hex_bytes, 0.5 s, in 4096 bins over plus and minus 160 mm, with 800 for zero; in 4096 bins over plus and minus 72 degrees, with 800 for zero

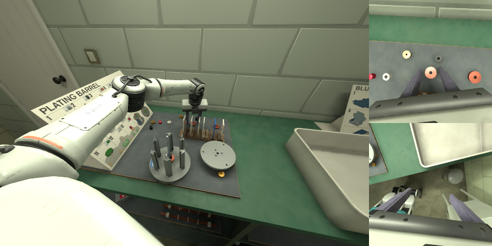R 462 200 -7, 0 100 0, 85 0 -53, 128. L 51 461 602, -1 97 26, 100 0 4, 55. Head 32 38. Camera 490, 0 62 79, 100 0 0

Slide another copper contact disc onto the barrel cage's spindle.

8008008008008008000007FF800804800800800C57800800
